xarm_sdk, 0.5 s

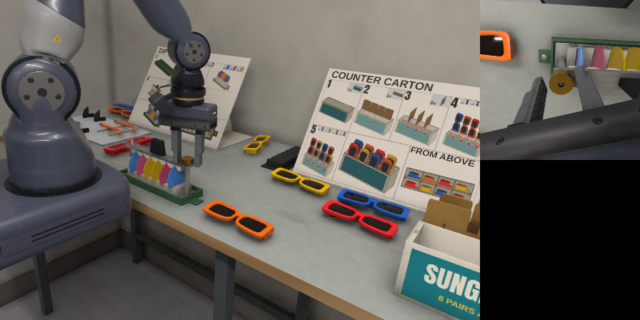R 285 -121 894, 0 0 -100, -36 93 0, 38. Base. Camera -250 -661 1180, 75 56 -35, 62 -79 5
arm.set_servo_cartesian([285.2, -120.7, 894.1, 179.9, 0.0, -159.0])
arm.set_gripper_position(290)
base.move(0.0, 0.0, 0.0)

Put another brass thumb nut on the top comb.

arm.set_servo_cartesian([285.2, -116.4, 919.1, 180.3, 0.1, -155.8])
arm.set_gripper_position(294)
base.move(0.0, 0.1, 0.0)
